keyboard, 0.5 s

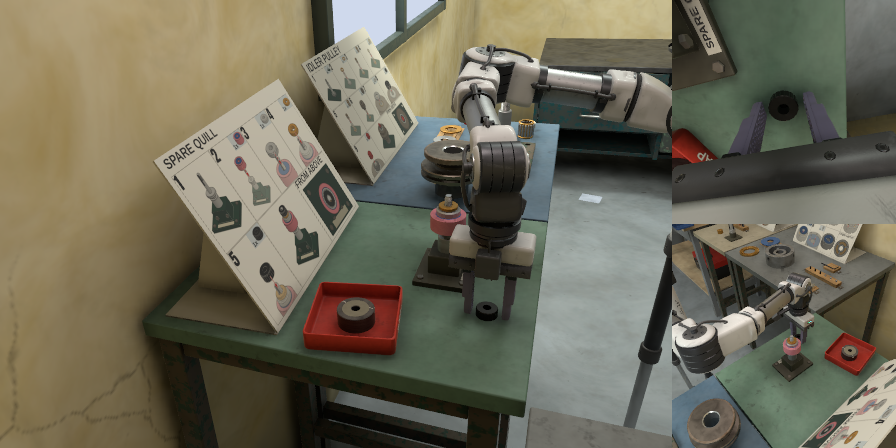R 192 529 703, 0 100 0, 93 0 -37, 43. Camera 545, -3 47 88, 100 6 0

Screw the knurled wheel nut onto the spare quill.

> r13 x43
